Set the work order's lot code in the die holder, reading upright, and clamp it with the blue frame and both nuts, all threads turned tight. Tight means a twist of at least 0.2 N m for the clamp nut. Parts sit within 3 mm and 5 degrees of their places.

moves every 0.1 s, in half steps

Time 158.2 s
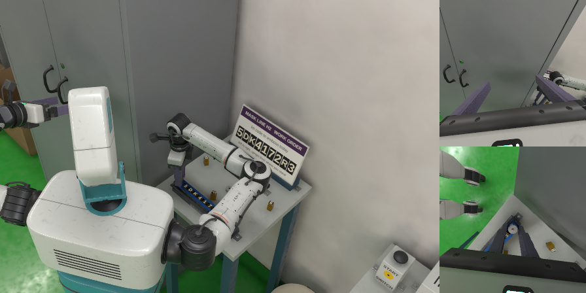C547 R481847529500600500510500599032e539784482 L399760530557537573582466453128e312793476

R500500500500408500500
R500500500500442500500
hold
hold
R498500499500500500468
hold
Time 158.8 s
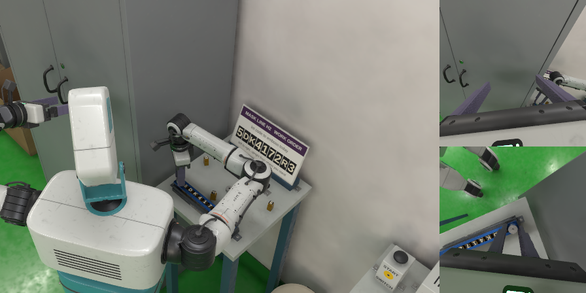C547 R481847529500600500475500597032e539783482 L399760530557537573582466453128e312793476

R500500500
hold
hold
hold
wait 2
R500500500500542500500
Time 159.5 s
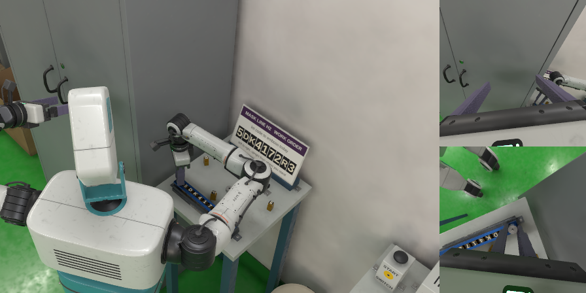C547 R480847529500600500475500597025e539783482 L399760530557537573582466453128e312793476

R500500500500584500500
R500500500500598500500
R500500500500600500500
R500500500500600500500
R500500500500598500500
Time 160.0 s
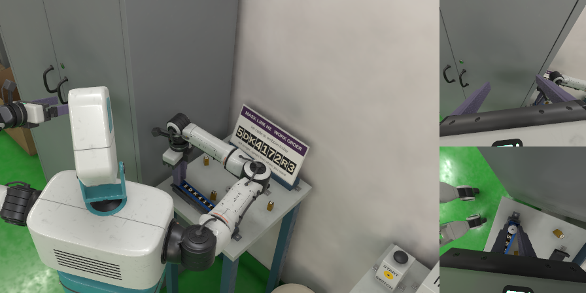C547 R480847529500600500559500581025e538785482 L399760530557537573582466453128e312793476

R500500500500598500500
R500500500500600500500
R500500500500600500500
R500500500500598500500
R500500500500598500500
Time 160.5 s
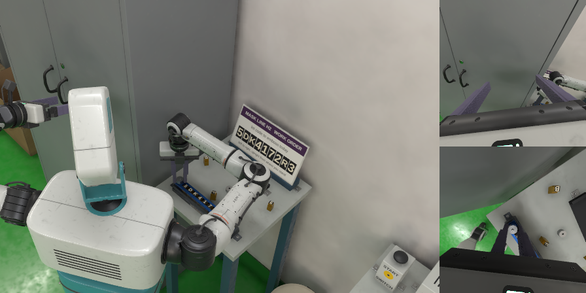C547 R480847529500600500600500500025e538786482 L399760530557537573582466453128e312793476

R500500500500598500500
R500500500500600500500
R500500500500600500500
R500500500500598500500
R500500500500598500500
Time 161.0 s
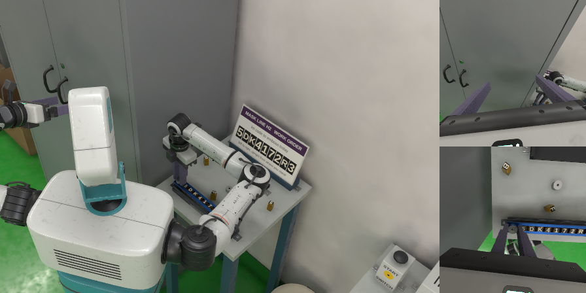C547 R480847529500600500566500424025e538788482 L399760530557537573582466453128e312793476

R500500500500600500500
R500500500500600500500
R500500500500598500500
R500500500501592498500
R500500500501556498500
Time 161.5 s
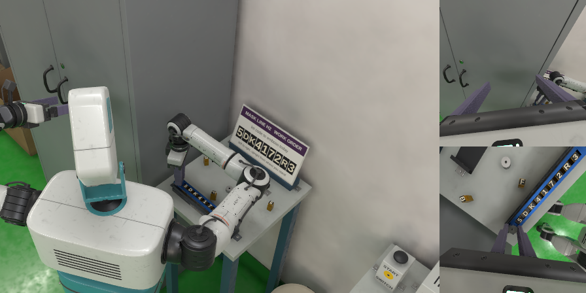C547 R480847529500600500478500402025e537790482 L399760530557537573582466453128e312793476

R500500500500520500500
hold
hold
R500500500500498500510
R500500500500498500509
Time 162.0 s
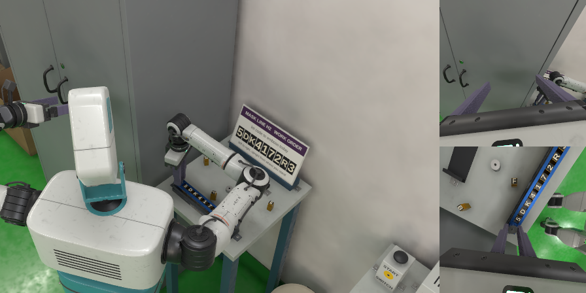C547 R480847529500600500462500407025e537791482 L399760530557537573582466453128e312793476

hold
hold
hold
hold
R500498500
R500484500
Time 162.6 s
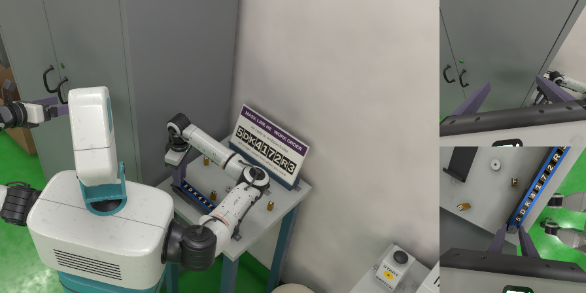C547 R480847529500600500462500407034e537791482 L399760530557537573582466453128e312793476

R503472499
R511476500500492500500
R525486501500480500504
R555494502500458500500
R582498504500434500500
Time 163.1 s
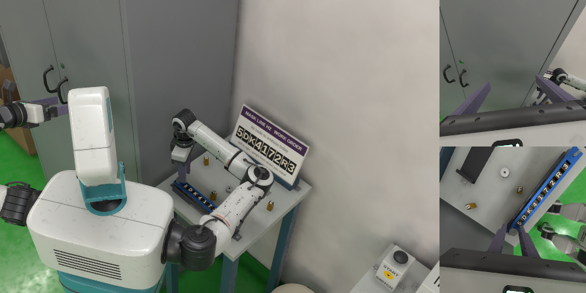C547 R485842529500600500473500404034e542788480 L399760530557537573582466453128e312793476

R603500505500418500500
R614500505500410500500
R614500503500408500500
R608500503500414500500
R583500502500432500500
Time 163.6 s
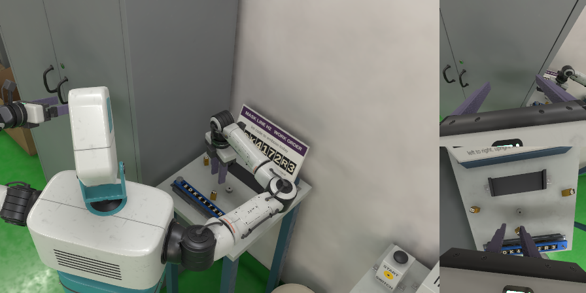C547 R514842530500600500550500413038e557785467 L399760530557537573582466453128e312793476

R555504502501452498500
R529514503501474498500
R511524500
R502532501
R500532500
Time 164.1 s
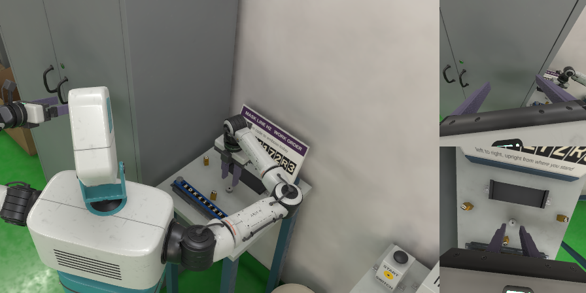C547 R525846530500600500574500432038e559787464 L399760530557537573582466453128e312793476

R500524500
R500514500
R500504500500498500500
hold
hold
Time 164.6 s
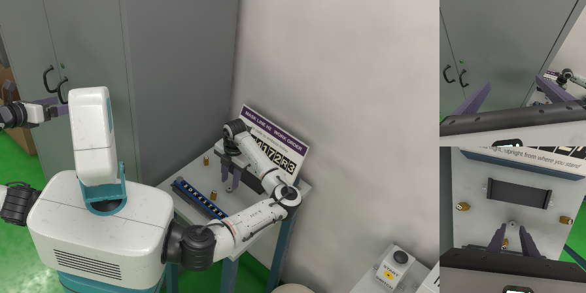C547 R525850530500600500574500433038e559788463 L399760530557537573582466453128e312793476

hold
R499508502
R499518502
R499532502
R501538503
R501532503
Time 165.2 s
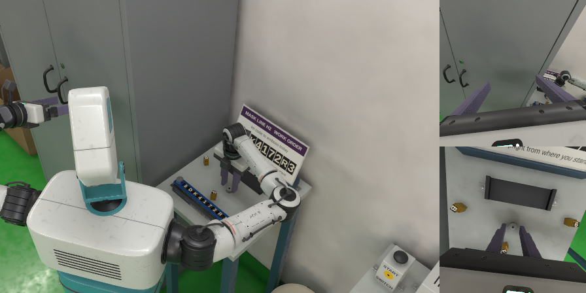C547 R525856531500600500574500433038e559791463 L399760530557537573582466453128e312793476

R500522500
R500512500
hold
hold
R500500500500502500462
hold
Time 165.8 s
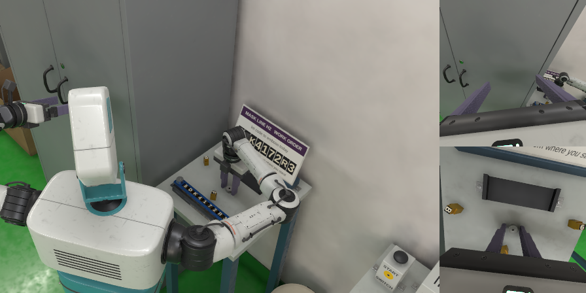C547 R525859531500600500574500433038e558792463 L399760530557537573582466453128e312793476

hold
hold
hold
hold
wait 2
R500484500
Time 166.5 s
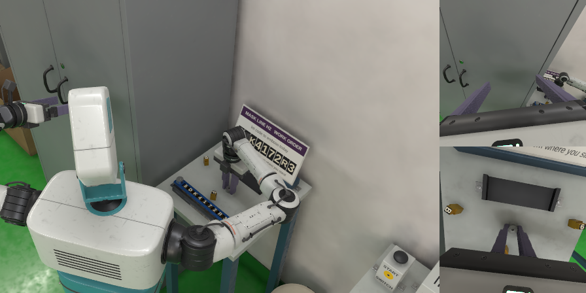C547 R525859531500600500574500432024e558792463 L399760530557537573582466453128e312793476

R500462500
R500436500
R500420500
R500422500500496500500
R499440497498492499500
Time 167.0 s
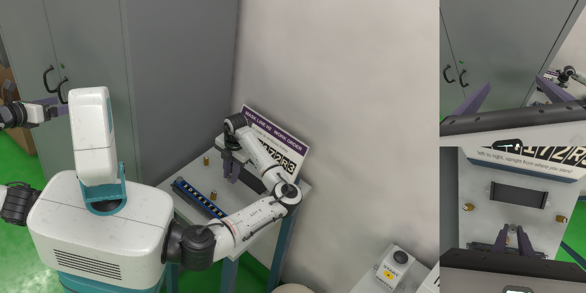C547 R525842531500600500574500433024e559785464 L399760530557537573582466453128e312793476

R499466491498476499500
R500488483500454500500
R503498475500432500500e516494480
R501502468500414500500e517494479
R500500466499406502500e518498477
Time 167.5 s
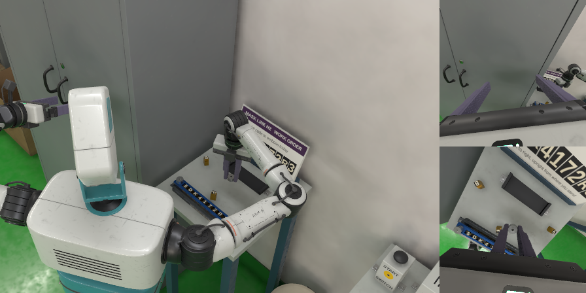C547 R525838525501600500598500478024e562783461 L399760530557537573582466453128e313793476

R500500466499402502500e518498475
R502500467500402500500e515498478
R500500466498402499500e516498476
R501502464498402499500e516498474
R502500467500402500500
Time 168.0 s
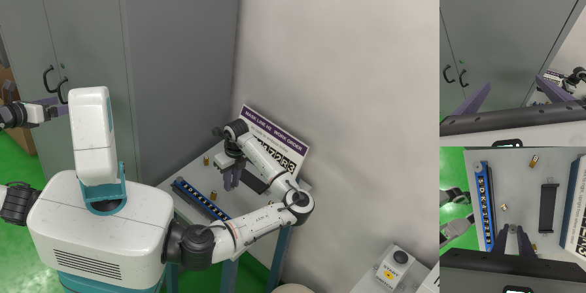C547 R525838516500600500575500566024e566782454 L399760530557537573582466453128e312793476

R502498467499402502500
R503500465497402501500
R501500464498402499500
R500500466500402500500
R502500467500402500500
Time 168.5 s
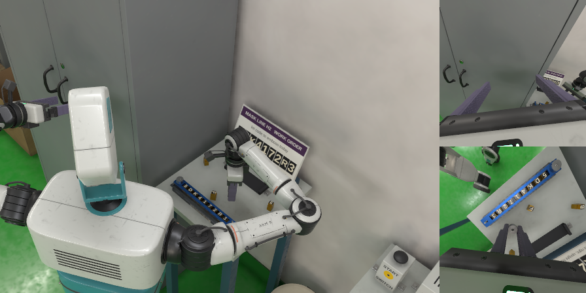C547 R525838506500600500491500600024e570782447 L399760530557537573582466453128e312793476

R502500467498402499500
R500500466498402499500
R500500466500402500500e510490474
R503500465500400500500
R503498465498402499500
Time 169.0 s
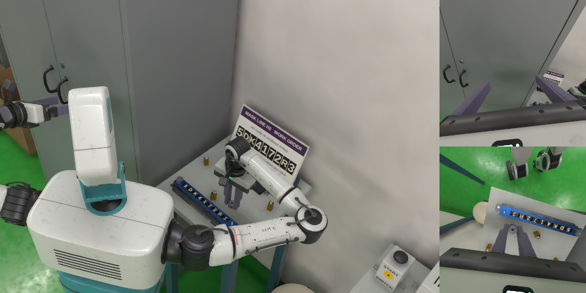C547 R526838497500600500414500551024e573781439 L399760530557537573582466453128e312793476

R500500466497402501500
R500500466499402502500
R501500468500406500500
R501500470500416500500
R500502477498436499500
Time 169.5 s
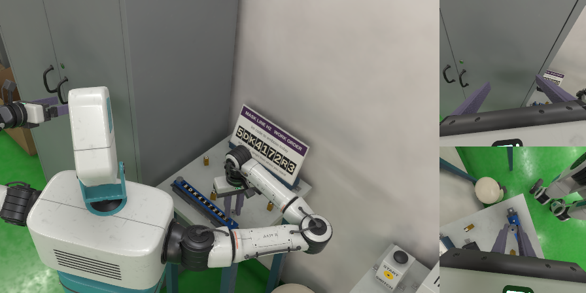C547 R526838487500600500406500465024e575781431 L399760530557537573582466453128e312793476

R501504485500458500500
R500510494500480500500
R501516498500494500500
R500514500
R500508500
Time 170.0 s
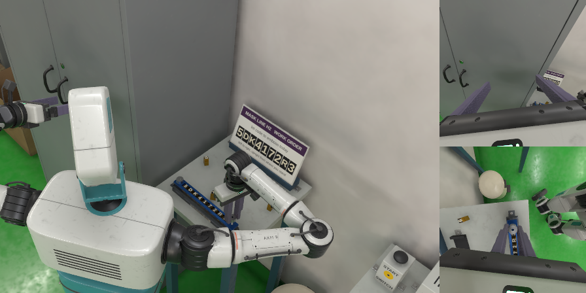C547 R526841485500600500415500447024e575782429 L399760530557537573582466453128e312793476

R500504500
hold
hold
R502502501
R502506501
R500510500
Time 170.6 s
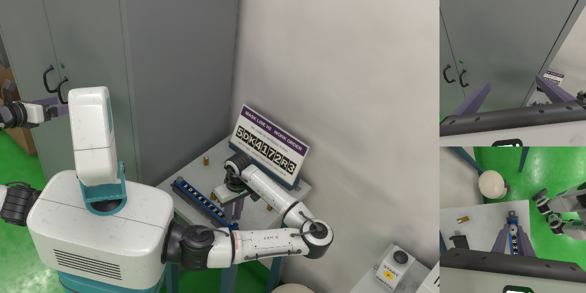C547 R526842485500600500415500447024e575782429 L399760530557537573582466453128e312793476

R500512500
R500514500
R500516500
R500512500
R500508500
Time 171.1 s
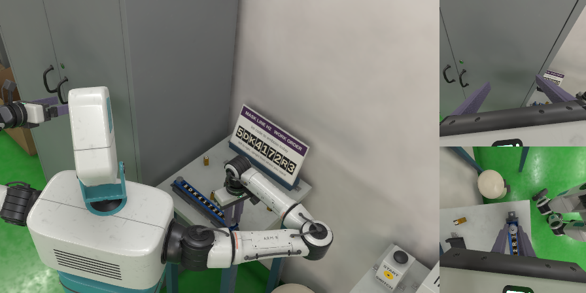C547 R526846485500600500415500447024e575783429 L399760530557537573582466453128e312793476

R500504500
hold
hold
R500502500500546500500
R500504500500592500500e500496500
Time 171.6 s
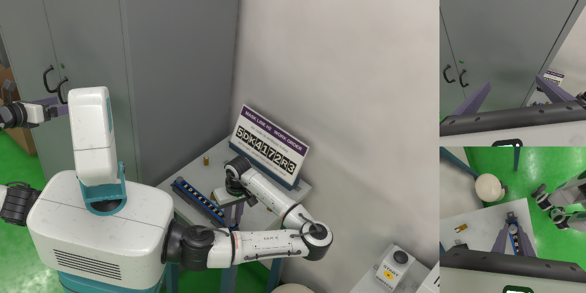C547 R526846485500600500405500469024e575783429 L399760530557537573582466453128e312793476

R500504500500608500500
R500504500500610500500
R500504500500612500500
R500504500500612500500
R501504498500612500500
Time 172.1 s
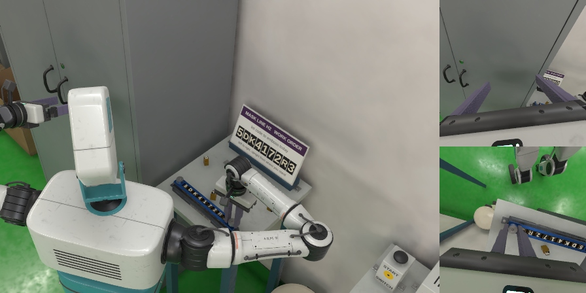C547 R526846485500600500419500558024e575783429 L399760530557537573582466453128e312793476

R501504498500610500500e501496496
R501504498500610500500
R501502498500612500500
R501504498500612500500
R501504498500610500500
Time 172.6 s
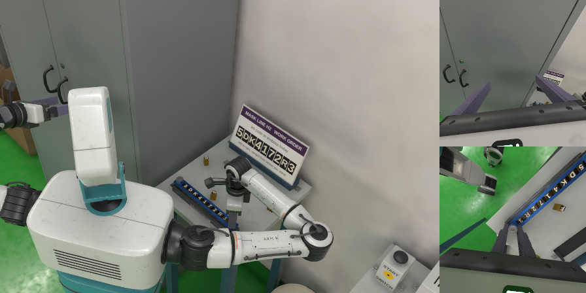C547 R526846485500600500510500600024e575783428 L399760530557537573582466453128e312793476

R501504498500610500500
R499504497500610500500
R499504497500610500500e500496500
R499502497500610500500
R499502497500610500500
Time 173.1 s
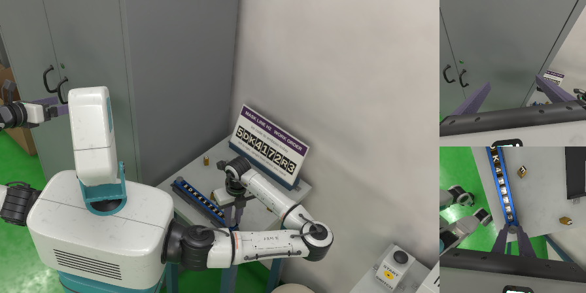C547 R526846485500600500595500532024e575783428 L399760530557537573582466453128e312793476

R499504497500610500500
R498504499500610500500
R498504499499610502500
R498504499499610502500
R498502499500610500500e499498504
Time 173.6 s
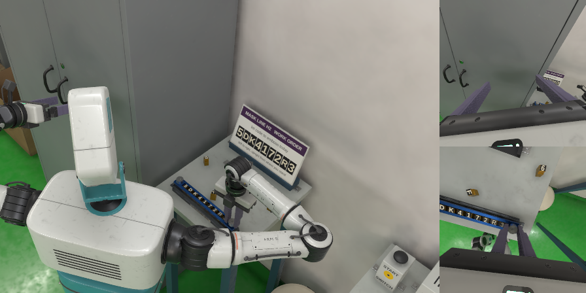C547 R526846485500600500582500442024e575784428 L399760530557537573582466453128e312793476

R498502499500610500500
R498502499499610502500
R498502499499610502500
R498504499500610500500
R498502499500610500500e499498504
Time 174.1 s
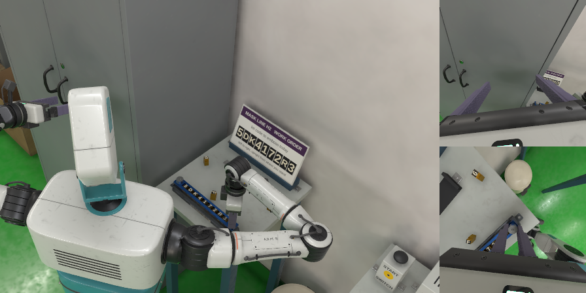C547 R526846485501600500480500402024e575785429 L399760530557537573582466453128e312793476

R500504500500602500510
R500504500500564500507
hold
hold
hold
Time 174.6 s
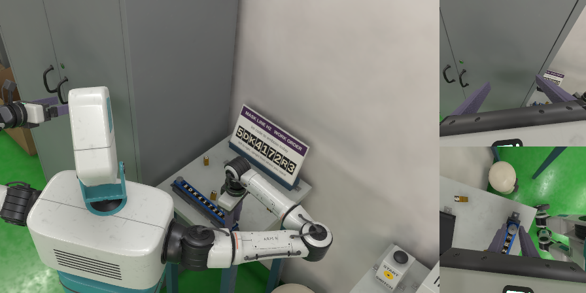C547 R526847485500600500444500417032e575785429 L399760530557537573582466453128e312793476

hold
R499498502500492500500
R500498500500454500500
R500500500500412500500
R500500500500394500500
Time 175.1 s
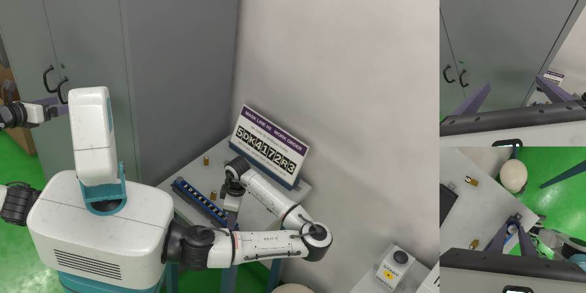C547 R526847485500600500486500401031e575785429 L399760530557537573582466453128e312793476

R500500500500392500500
R499500497500390500500e501492498
R501500498500390500500
R500498500500390500500
R500500500500392500500
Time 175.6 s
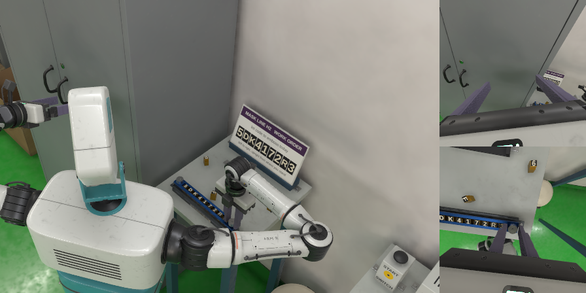C547 R526846485500600500579500439031e575784429 L399760530557537573582466453128e312793476

R500500500500392500500
R500500500500390500500
R500500500500390500500
R500500500500390500500e500494500
R500500500500390500500
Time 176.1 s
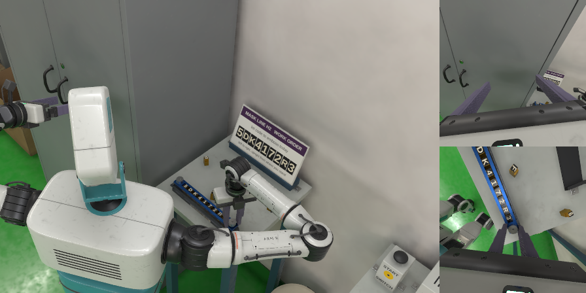C547 R526846485500600500593500538031e575784428 L399760530557537573582466453128e312793476

R500500500500390500500
R500500500500392500500
R502498501498392499500
R500500500498390499500
R500500500500390500500
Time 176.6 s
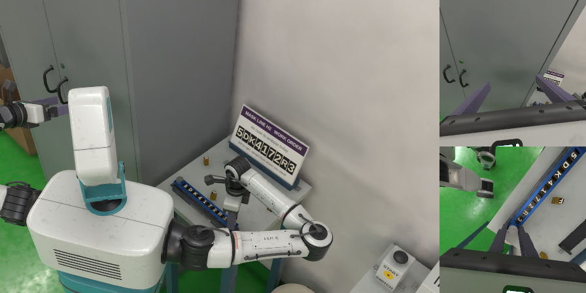C547 R526846485500600500514500599031e575784429 L399760530557537573582466453128e312793476

R500500500500390500500e500494500
R500500500500390500500
R500500500500390500500
R500500500500392500500
R500500500500392500500
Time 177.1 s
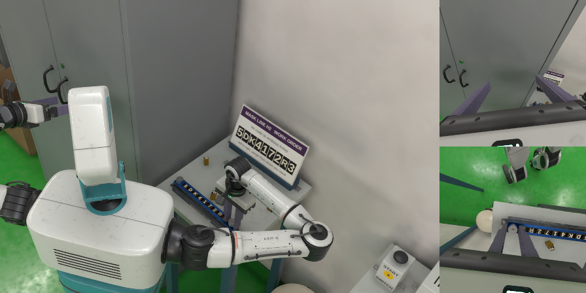C547 R526846485500600500421500562031e575783428 L399760530557537573582466453128e313793476

R500500500498390499500
R500500500498390499500
R500500500500390500500e499494502
R500498500500390500500
R500498500500398500500
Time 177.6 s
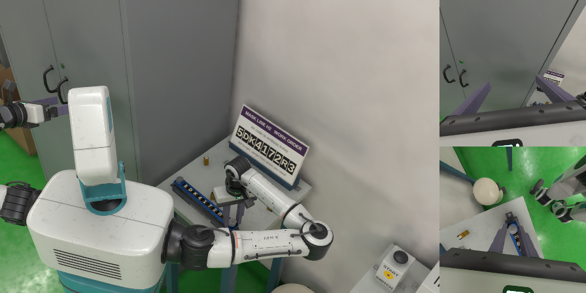C547 R526846485500600500407500463031e575783429 L399760530557537573582466453128e313793476

R500500500500438500500
R500500500500480500500
R500500500
R500500500500500500468
hold
hold
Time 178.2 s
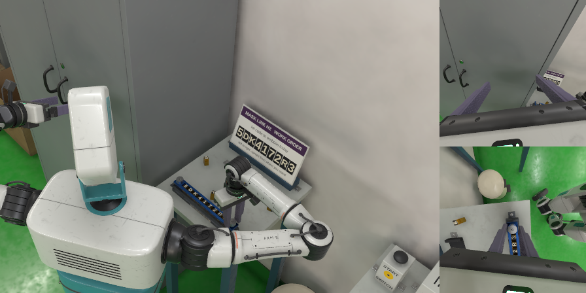C547 R526846485500600500415500447028e575783429 L399760530557537573582466453128e313793476

hold
hold
hold
R500500500500546500500
R500500500500592500500
R500500500500608500500
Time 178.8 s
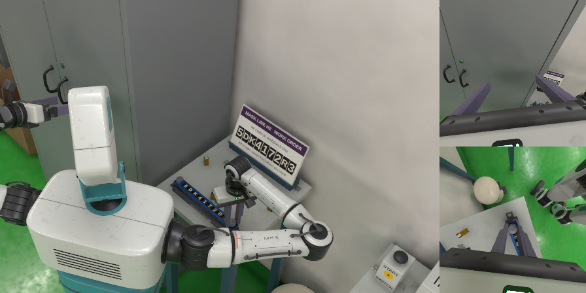C547 R526846485500600500402500479025e575783429 L399760530557537573582466453128e313793476

R500500500500610500500e499498502
R500500500500610500500
R500500500500610500500
R500500500500610500500
R500500500500610500500
